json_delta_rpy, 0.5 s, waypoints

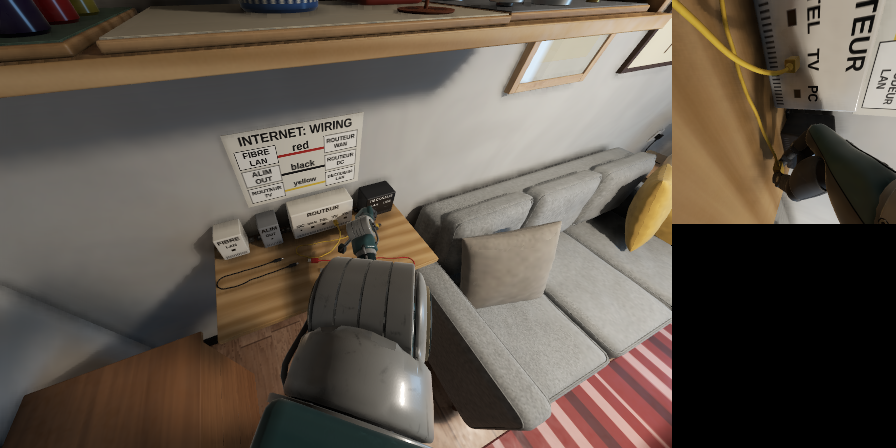R 77 -682 31, -56 -44 -70, 63 -78 -1, 1, tips 15 36 124, 15 59 127, 7 44 63, -10 42 56, -22 41 51. Base. Head -75 48. Camera 71 -82 690, 17 -64 -74, -97 -26 0

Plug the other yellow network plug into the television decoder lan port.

{"arm": {"position": {"x": -6.5, "y": -11.6, "z": 16.6}, "rotation": {"roll": 0.3, "pitch": -0.3, "yaw": 31.7}, "grip": 0.00, "thumb": {"thumb_x": 4.0, "thumb_y": 29.0, "thumb_z": -13.0}, "index": {"index_x": 6.0, "index_y": -31.5, "index_z": -14.5}, "middle": {"middle_x": 0.0, "middle_y": 0.4, "middle_z": -0.5}, "ring": {"ring_x": 0.0, "ring_y": 1.2, "ring_z": -1.3}, "little": {"little_x": 0.2, "little_y": 0.5, "little_z": -0.6}}, "base": {"forward": 0.1, "left": -0.1, "turn_left": 0.0}}
